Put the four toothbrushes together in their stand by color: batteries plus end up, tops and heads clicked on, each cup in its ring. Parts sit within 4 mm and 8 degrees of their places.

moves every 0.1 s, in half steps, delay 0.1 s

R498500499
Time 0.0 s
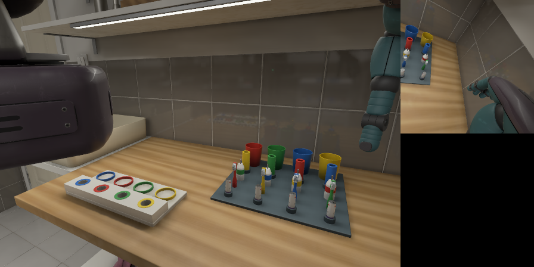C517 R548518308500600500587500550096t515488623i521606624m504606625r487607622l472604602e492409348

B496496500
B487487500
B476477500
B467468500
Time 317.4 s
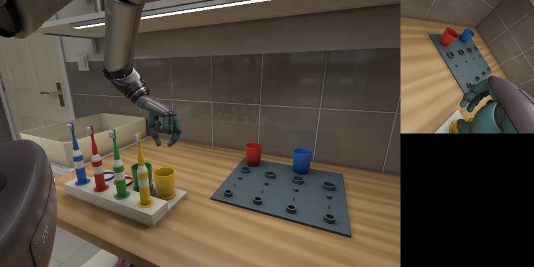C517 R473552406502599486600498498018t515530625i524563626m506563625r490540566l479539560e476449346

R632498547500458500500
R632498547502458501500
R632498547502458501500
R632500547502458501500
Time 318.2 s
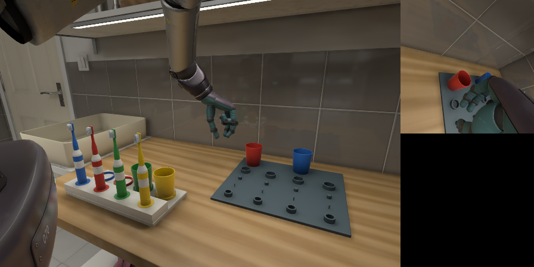C517 R516553423506599487590500543018t515530625i524563626m506563625r490540566l479539560e493457338

R604522537502468501500
R583528530503474499500
R554534517503484499500
R528536510501490498500
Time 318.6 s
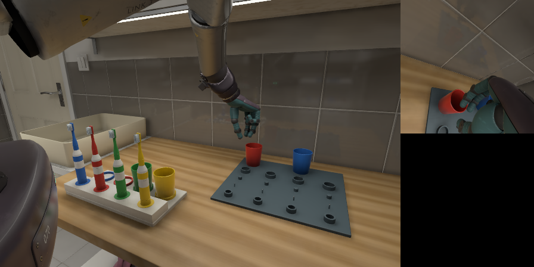C517 R533558429508599489581500559018t515530625i524563626m506563625r490540566l479539560e499466337

R510526502
R503514499500498500500
hold
R499500497
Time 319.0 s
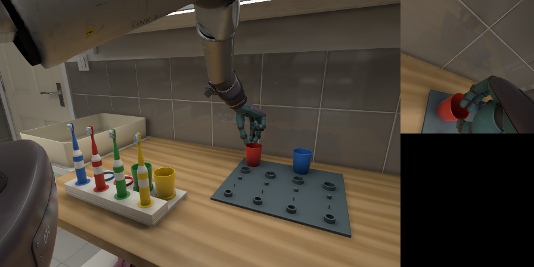C517 R535561430509599488580500560018t515530625i524563626m506563625r490540566l479539560e500468338

hold
hold
R499508497
R499518497
R499532497
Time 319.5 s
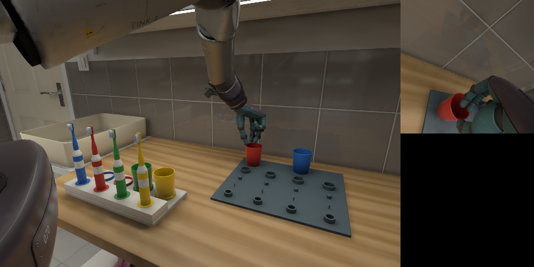C517 R535562430508599489580500560018t515530625i524563626m506563625r490540566l479539560e500469339

R499540497
R499540497
R499532497
R499520497
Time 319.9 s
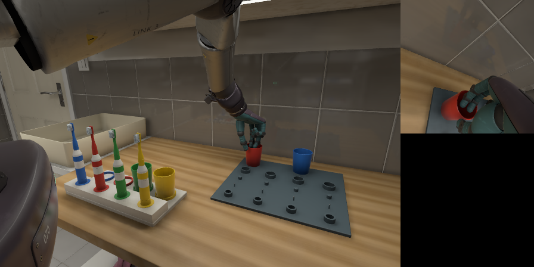C517 R535568430508599489580500560018t515530625i524563626m506563625r490540566l479539560e500473340

R499510497
hold
hold
hold
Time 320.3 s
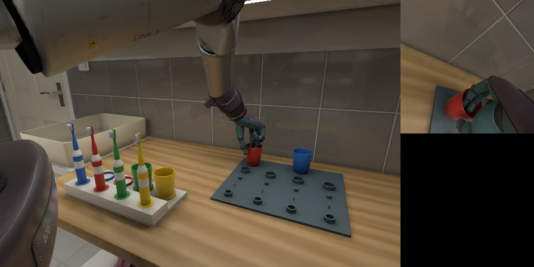C517 R535570430508599489580500560018t515530625i524563626m506563625r490540566l479539560e500474340

Rt501508500i497494500m498493500
Rt501509500i497489498m498489498
Rm499490498
Rt500504500
Rt500504499i500496499m500497499
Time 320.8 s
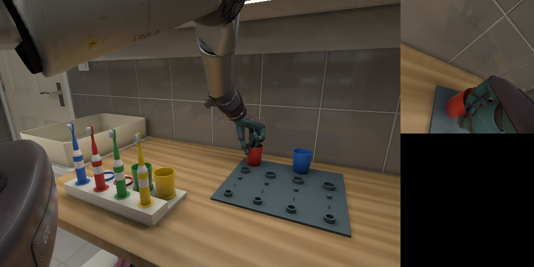C517 R535570430508599489580500560002t516536625i521554624m504554624r490540566l479539560e500474340

Rt499507498i500494499m500496498
Rt499509498i500492499m500495499
Rt499511497i500491498m501495498
Rt499513496m501494498
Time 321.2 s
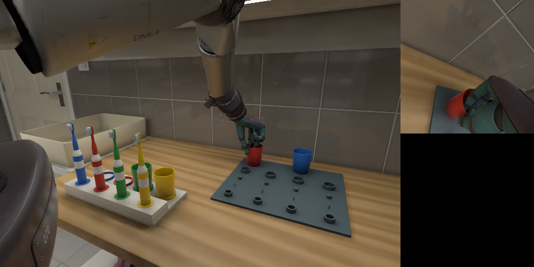C517 R535570430508599489580500560001t515536625i521551625m504552624r490540566l479539560e500474340

Rt500516494i499492496m501495497
hold
hold
hold
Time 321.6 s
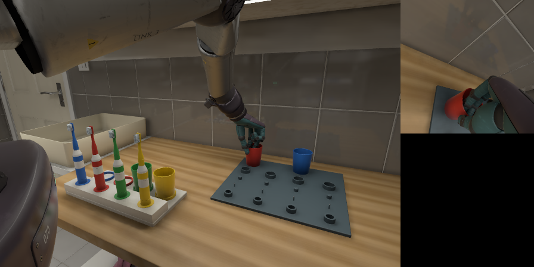C517 R535570430508599489580500560000t515537625i521551625m505552624r490540566l479539560e500474340

R497482497
R493464495502502501500
R477442492503506499500
R454426486501512498500
R424422480501520498500
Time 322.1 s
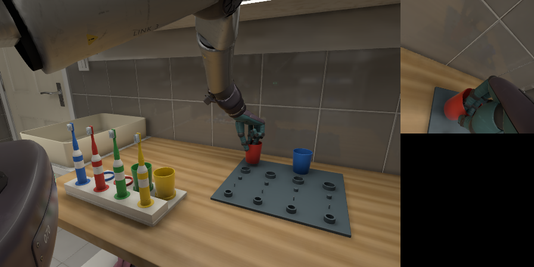C517 R533565430508599489581500559000t515537625i521551625m505553624r490540566l479539560e499468339

R398424473501526498500
R378436469501530498500
R367446466499534497500
R363458464499536497500
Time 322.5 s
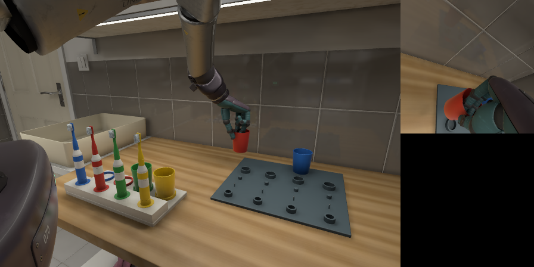C517 R517553426508599489588498547000t515537625i521551625m505553624r490540566l479539560e491456339

R358468464499536497500
R357478463501538498500
R357484463501538498500
R355490463499538497500
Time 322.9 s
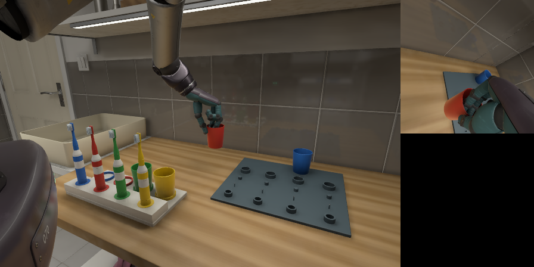C517 R495549421507599488596497528000t515537625i521551625m505553624r490540566l479539560e481450343

R355494463499538497500
R355498463499538497500
R355498463499538497500
R355500463499538497500
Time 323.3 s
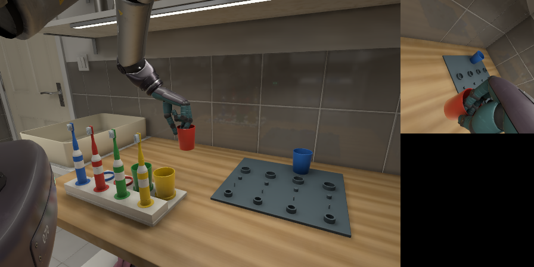C517 R472548415506599487600495507000t515537625i521551625m505553624r490540566l479539560e471450350

R355498463501536498500
R361498463501536498500
R369500465501534498500
R385506469499530497500
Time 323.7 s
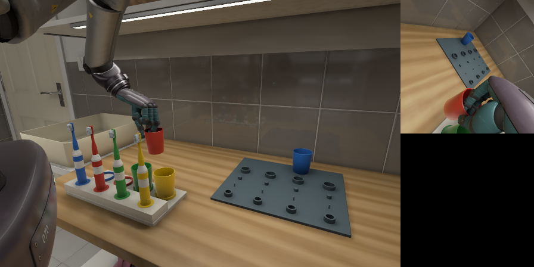C517 R449548409504599486599494487000t515537625i521551625m505553624r490540566l479539560e461452356

R400518474499526497500
R422540479500520500500
R442562483500516500500
R464570488
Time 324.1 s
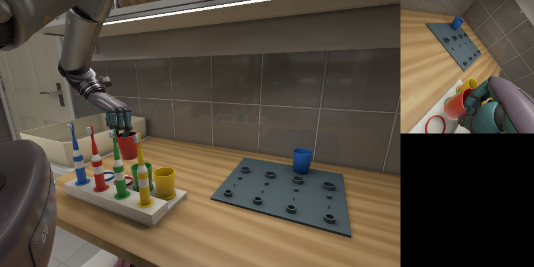C517 R433552406503599486596493473000t515537625i521551625m505553624r490540566l479539560e453458361

R482566492
R492544494
hold
hold
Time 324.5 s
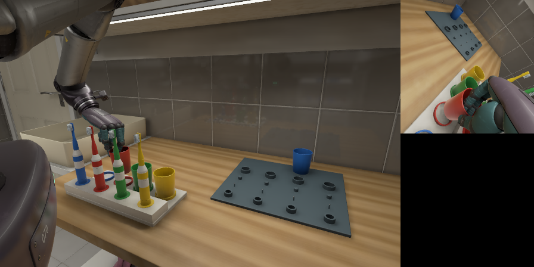C517 R430562405503599485595493470000t515537625i521551625m505553624r490540566l479539560e452464364

hold
hold
R501504498501500503500
R503510499501500507500
R503518497500500509500
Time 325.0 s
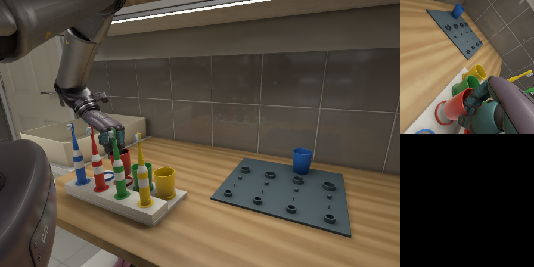C517 R430562405502599485595493470000t515537625i521551625m505553624r490540566l479539560e452464364

R503522497502500510500
R502524496501500507500
R499522497
R499522497
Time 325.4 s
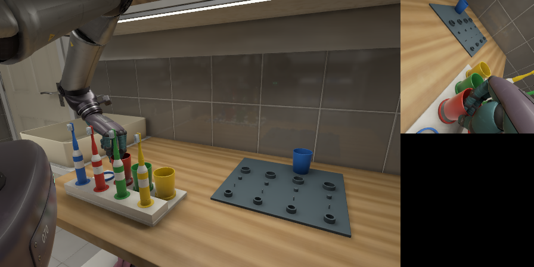C517 R430566405497599486595498470000t515537625i521551625m505553624r490540566l479539560e454466364

R501520498
hold
hold
R499502497
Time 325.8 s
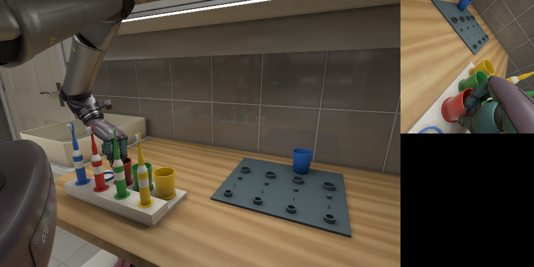C517 R431569405497599486595499470000t515537625i521551625m505553624r490540566l479539560e454467365

hold
hold
hold
Rt499501500i500501500m499500500
Rt501500500i500500501m500499500
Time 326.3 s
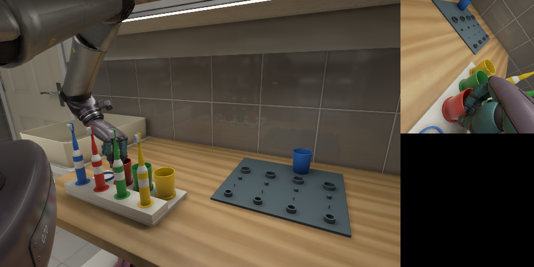C517 R430569405497599486595499470001t515537625i521552625m505553624r490540566l479539560e454467365

Rt500498500i500502500m500502500
R499498497t500497500i500503500m500504500
R499488497t500493499i500509499m500510500
R499476497t500494499i501510500m501509501
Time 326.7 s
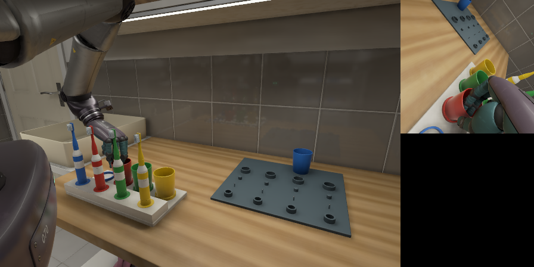C517 R431569405497599486595499470009t515533625i521556625m505557624r490540566l479539560e454467365

R499460497t500497499i502507500m501506501
R502446496
R510428498500498500500t500501500e505452478
R520416498500496500500
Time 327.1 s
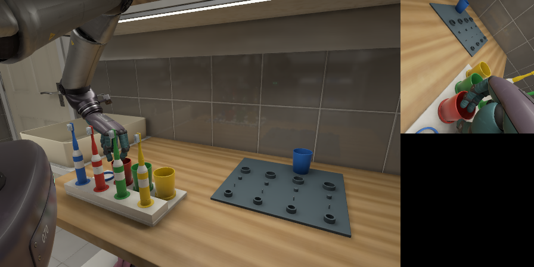C517 R431562405497599486595499470018t515530624i523563625m506563625r490540566l479539560e455462363

R539422500500492500500
R556438501500488500500
R580462502500484500500
R596480505500482500500
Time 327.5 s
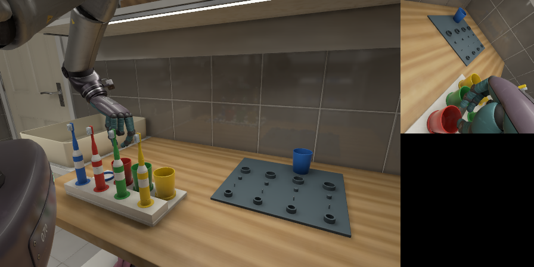C517 R439551405498599486597499476018t515530624i523563625m506563625r490540566l479539560e460454357

R616492505500478500500
R630496507500474500500
R639498506500472500500
R642498505500472500500
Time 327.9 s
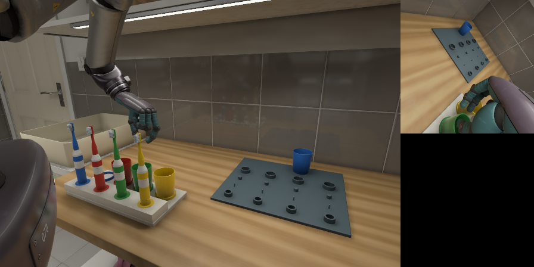C517 R459550407499599485599499489018t515530624i523563625m506563625r490540566l479539560e469450351

R642496505500472500500
R642496505500472500500
R644498504501472498500
R644498506503472499500
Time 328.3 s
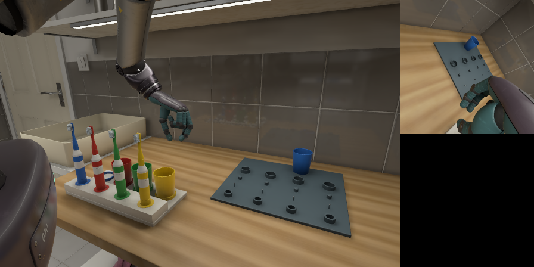C517 R482550408501599485600500504018t515530624i523563625m506563625r490540566l479539560e479448343

R644498506503472499500
R644498506502472501500
R644498504500472500500
R644498504501472498500
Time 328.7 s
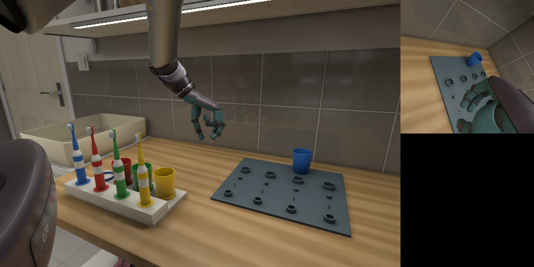C517 R505550410503599486598500520018t515530624i523563625m506563625r490540566l479539560e488449336

R644498506501472498500
R644498506501472498500
R644498506502470501500
R644500504502470501500
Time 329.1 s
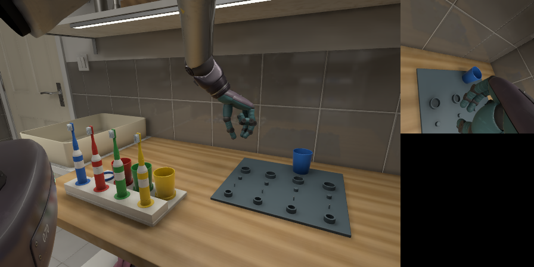C517 R528550412505599486594500535018t515530624i523563625m506563625r490540566l479539560e497452330

R643506503502472501500
R642510505503472499500
R640516504501472498500
R635522505501474498500
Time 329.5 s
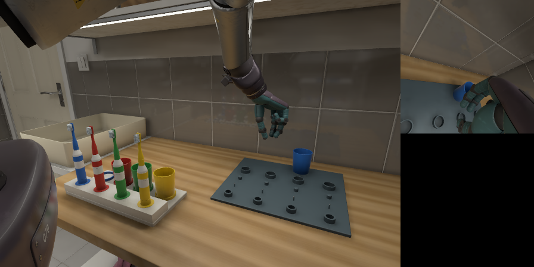C517 R552552413506599487587501550018t515530624i523563625m506563625r490540566l479539560e505461326

R617530503501478498500
R593534501503482499500
R561540500503488499500
R533540499
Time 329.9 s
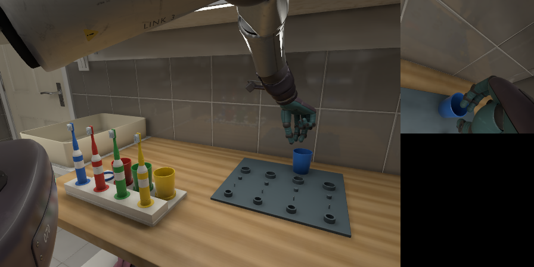C517 R568557414508599488581500559018t515530624i523563625m506563625r490540566l479539560e510473325

R514530497
R503516497500498500500
hold
R499500497
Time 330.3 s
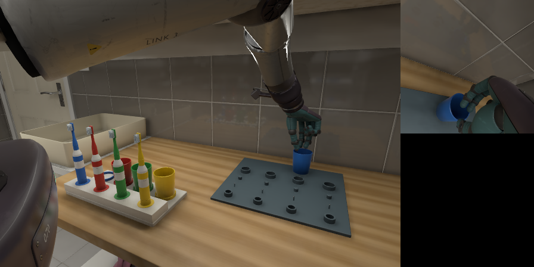C517 R570561414508599489580500560018t515530624i523563625m506563625r490540566l479539560e511476326

hold
hold
R497508497
R497518497
R496532498
